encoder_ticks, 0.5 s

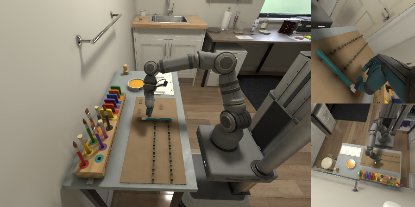R joints 69 32 65 91 9 74 -102, 460 -42 66, 11 0 -99, 1 100 0, 9, tips 14 24 91, 14 55 92, 5 36 62. Torso joints 328. Base. Camera 424 461 577, 1 -75 -66, -100 -2 1
2832,2411,2785,3081,2152,2891,883,9,14,24,91,14,55,92,5,36,62,328,0,0,2048

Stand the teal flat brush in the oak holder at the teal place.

2789,2461,2736,3055,2115,2934,907,10,14,24,91,14,54,92,5,36,61,328,0,0,2048
